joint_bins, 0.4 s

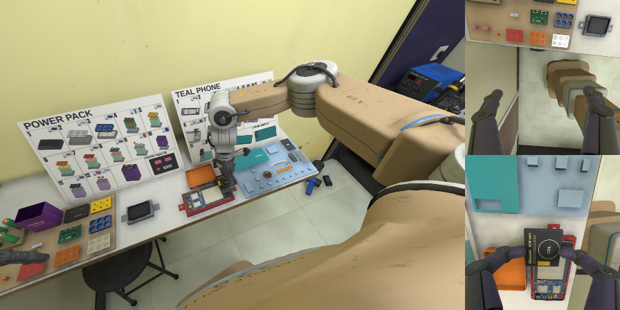R joints 82 21 -104 82 -72 -6 -21, 409 -203 44, 0 0 -100, -99 14 0, 48, tips 0 -33 132, 0 32 133. L joints 132 43 -129 125 -67 19 -105, 329 308 235, 0 0 -100, 0 -100 0, 126, tips 0 75 146, 0 -74 147. Torso joints 553. Base. Head -30 50. Camera 85 -39 618, 55 -33 -77, -51 -86 0

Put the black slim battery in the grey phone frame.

117 94 131 110 126 120 144 68 128 128 128 128 128 128 127 128 128 128 129 127 128 255 128 128 128 128 128 128 130 128 128 128 128 128
